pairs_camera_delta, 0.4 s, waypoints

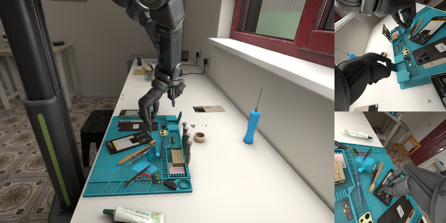R -61 35 680, 1 91 42, -81 25 -52, 1, tips 11 33 104, 21 47 106, 5 44 105, -8 34 52, -18 34 47. L 19 -51 850, -8 89 44, -38 -43 82, 0, tips 28 -65 79, 24 -89 104, 5 -33 54, -8 -32 49, -18 -31 46. Base. Camera 1180, 2 -89 -45

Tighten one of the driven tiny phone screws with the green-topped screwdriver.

R: position x=+0 y=+0 z=+1 rotation rx=+0.5 ry=-16.7 rz=-8.2 grip=-1 thumb thumb_x=+1 thumb_y=+4 thumb_z=-1 index index_x=-1 index_y=-4 index_z=-1 middle middle_x=+0 middle_y=+0 middle_z=+0 ring ring_x=+0 ring_y=+0 ring_z=+0 little little_x=+0 little_y=+0 little_z=+0 | L: position x=+0 y=+0 z=+0 rotation rx=-0.1 ry=+0.0 rz=+0.0 thumb thumb_x=+0 thumb_y=+0 thumb_z=+0 index index_x=+0 index_y=-3 index_z=-2 middle middle_x=+0 middle_y=+0 middle_z=+0 ring ring_x=+0 ring_y=+0 ring_z=+0 little little_x=+0 little_y=+0 little_z=+0 | base forward=+0 left=+0 turn_left=+0.0
